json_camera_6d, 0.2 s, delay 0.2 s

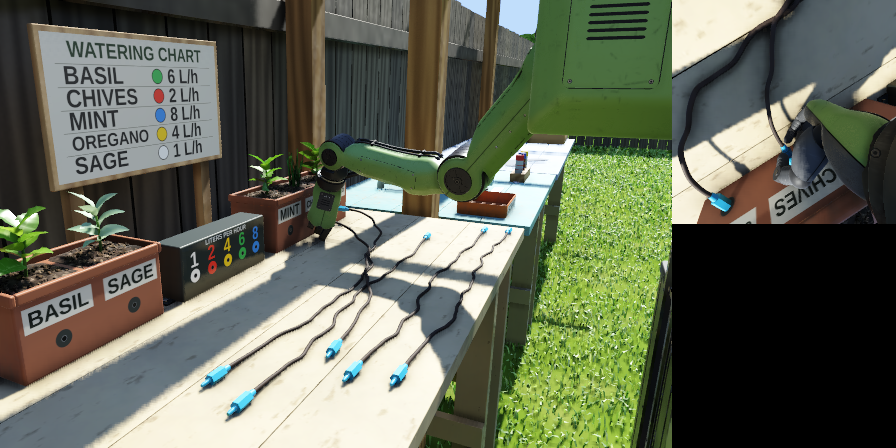R -27 -2 1296, -11 27 96, -24 93 -29, 9, tips 16 29 107, 18 62 108, 6 43 74, -10 40 66. Base. Camera 370, 0 -96 -26
{"arm": {"position": [-0.027, -0.002, 1.296], "rotation": [0.963, 0.265, 0.038, -0.243, 0.926, -0.290], "gripper": 0.009, "thumb": [0.016, 0.029, 0.107], "index": [0.018, 0.062, 0.108], "middle": [0.006, 0.043, 0.074], "ring": [-0.010, 0.040, 0.066]}, "base": [0.000, 0.000, 0.000]}

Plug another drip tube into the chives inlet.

{"arm": {"position": [-0.022, -0.005, 1.294], "rotation": [0.963, 0.267, 0.033, -0.248, 0.927, -0.281], "gripper": 0.004, "thumb": [0.017, 0.030, 0.106], "index": [0.018, 0.054, 0.108], "middle": [0.006, 0.044, 0.074], "ring": [-0.010, 0.040, 0.066]}, "base": [0.000, 0.000, 0.000]}
